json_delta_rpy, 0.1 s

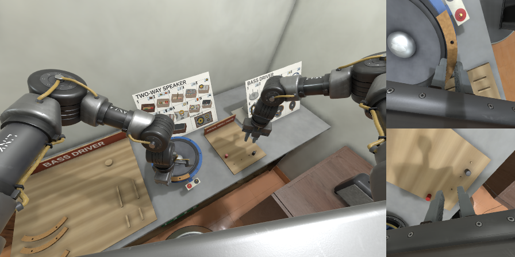R 504 -344 131, 0 0 -100, -40 -92 0, 26. L 375 48 131, 0 0 -100, -94 35 0, 16. Base. Camera 124 -11 764, 61 -9 -79, -15 -99 0

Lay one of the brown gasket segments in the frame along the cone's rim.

{"left": {"position": {"x": 0.2, "y": 0.1, "z": -1.2}, "grip": 0.09}}
